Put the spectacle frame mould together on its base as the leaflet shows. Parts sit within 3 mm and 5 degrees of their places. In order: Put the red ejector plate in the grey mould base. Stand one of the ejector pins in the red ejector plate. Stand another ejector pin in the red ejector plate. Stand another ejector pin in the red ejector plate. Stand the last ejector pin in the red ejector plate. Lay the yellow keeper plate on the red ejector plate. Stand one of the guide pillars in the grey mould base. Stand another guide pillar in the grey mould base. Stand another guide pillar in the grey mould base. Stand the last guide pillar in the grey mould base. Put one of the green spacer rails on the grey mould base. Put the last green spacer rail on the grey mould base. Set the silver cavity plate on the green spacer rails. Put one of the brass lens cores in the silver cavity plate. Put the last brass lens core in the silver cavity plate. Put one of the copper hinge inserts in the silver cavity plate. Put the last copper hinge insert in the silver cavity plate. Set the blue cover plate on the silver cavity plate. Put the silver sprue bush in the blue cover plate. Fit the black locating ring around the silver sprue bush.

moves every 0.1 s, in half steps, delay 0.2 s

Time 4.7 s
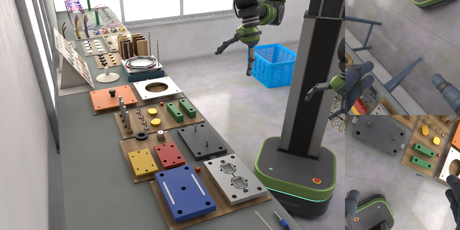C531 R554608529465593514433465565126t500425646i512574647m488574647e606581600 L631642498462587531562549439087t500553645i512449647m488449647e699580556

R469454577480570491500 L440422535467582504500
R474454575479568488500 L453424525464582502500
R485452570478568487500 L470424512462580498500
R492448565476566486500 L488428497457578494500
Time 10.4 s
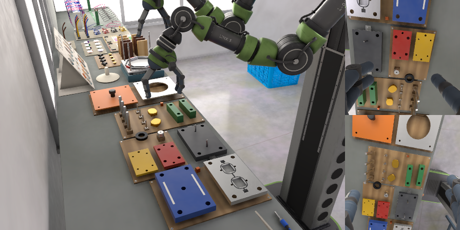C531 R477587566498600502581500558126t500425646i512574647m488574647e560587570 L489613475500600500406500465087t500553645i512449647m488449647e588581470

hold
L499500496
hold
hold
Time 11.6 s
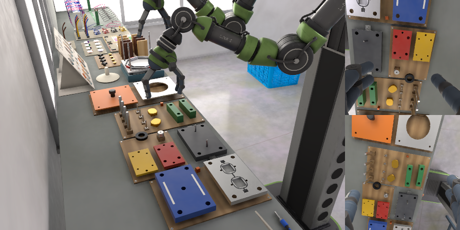C531 R478588566498600502581500558126t500425646i512574647m488574647e560587570 L489613476500600500406500465087t500553645i512449647m488449647e588582470

R504566499e504560499 L504566499e500558500
R504562499e502560500 L504564499e500558500
R504558499e498558500 L504556499e498558500
R504556499e498558499 L504556499e498558499
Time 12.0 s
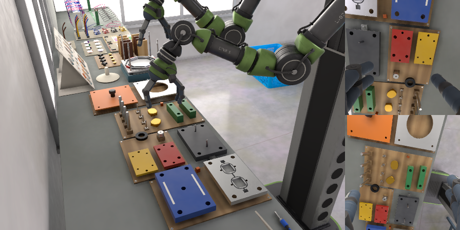C531 R478599566498600502581500558126t500425646i512574647m488574647e560595570 L489624476500600500406500465087t500553645i512449647m488449647e588590470

R503556497e498558499 L503556497e498556499
R501556498e498556499 L501556498e498556499
R501554498e498556499 L501554498e498554499
R504552499e496554499 L502552500e496554501
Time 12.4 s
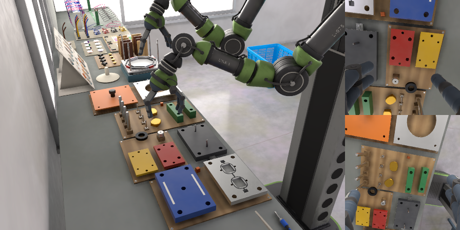C531 R478608566498600502581500558126t500425646i512574647m488574647e561605570 L489633475500600500406500465087t500553645i512449647m488449647e588599470

R504550499e496554499 L504550499e496554501
R504544499e492552500 L504544499e496554501
R502532500e490542501 L504532499e494542500
R502516500
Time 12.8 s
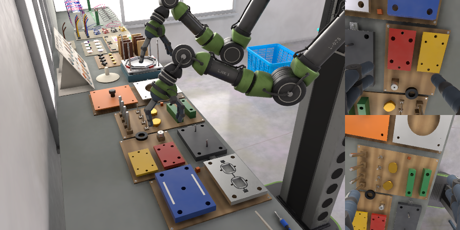C531 R478617566498600502581500558126t500425646i512574647m488574647e561614570 L489642475500600500406500465087t500553645i512449647m488449647e588608470

hold
hold
hold
E501500
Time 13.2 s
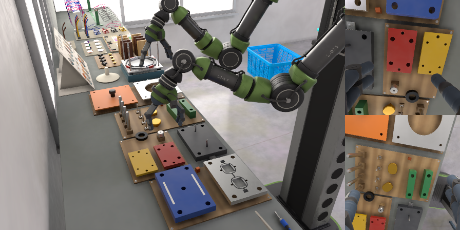C531 R478620566498600502581500558126t500425646i512574647m488574647e560619570 L489645475500600500406500465087t500553645i512449647m488449647e588614470

E517506
E545516
E575527
E592534
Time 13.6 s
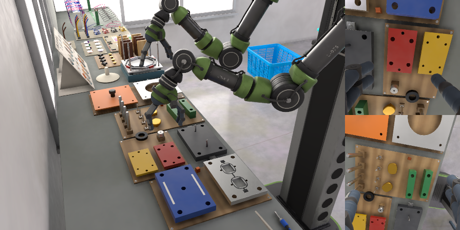C531 R478620566498600502581500558126t500425646i512574647m488574647e560619570 L489645475500600500406500465087t500553645i512449647m488449647e588614470

E588532
R504498498 E562523
hold
hold
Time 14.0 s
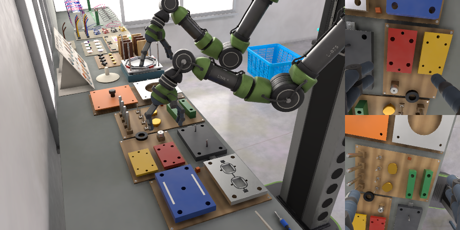C531 R478620566498600502581500558126t500425646i512574647m488574647e560619570 L489645475500600500406500465087t500553645i512449647m488449647e588614470

hold
hold
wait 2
L504514499
L504534499
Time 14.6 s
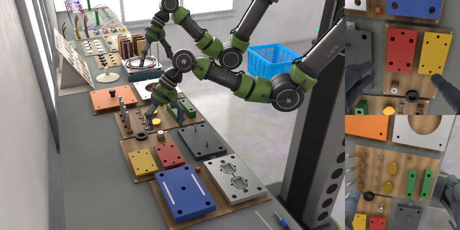C531 R478620566498600502581500558126t500425646i512574647m488574647e560619570 L489645475500600500406500465087t500553645i512449647m488449647e588614470

L509564498
L511588496500502500500
L511604494
L511608494500502500500
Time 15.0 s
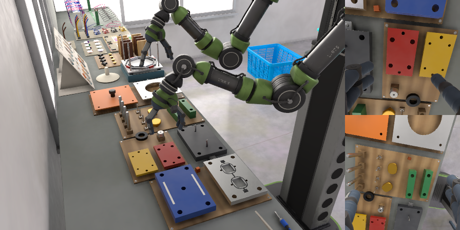C531 R478620566498600502581500558126t500425646i512574647m488574647e560619570 L489651475500600500406500465087t500553645i512449647m488449647e589614470

L509594496
L507572497
L504542499500500500500
L504520499
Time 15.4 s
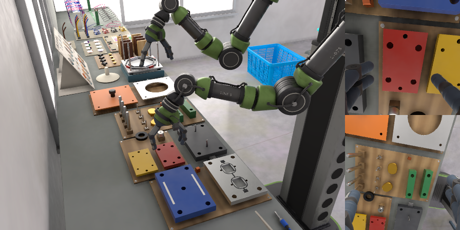C531 R478620566498600502581500558126t500425646i512574647m488574647e560619570 L491667475500600500406500466087t500553645i512449647m488449647e593616470

hold
hold
hold
Rt500508500i500492500m500492500 L502512498
Rt500512500i500488500m500488500 L502524498
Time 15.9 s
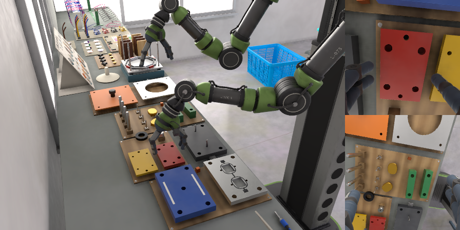C531 R478620566498600502581500558126t500425646i512574647m488574647e560619570 L491671475501600500406501466087t500553645i512449647m488449647e593617469

Rt500511500i500489500m500489500 L502532498
Rt500510499i500490499m500490499 L502532498
Rt500511500i500489500m500489500
Rt500511500i500489500m500489500
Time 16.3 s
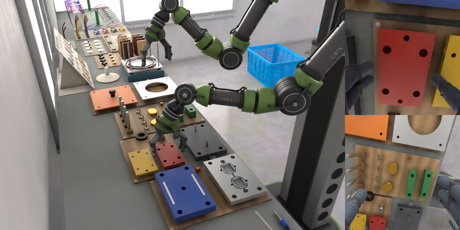C531 R478620566498600502581500558107t500437646i512561647m488561647e560619570 L491675475501600500406501466087t500553645i512449647m488449647e593617469

Rt500512500i500488500m500488500 L502502500500500502500
Rt500511500i500489500m500489500
Rt500511500i500489500m500489500
Rt500511500i500488500m500488500
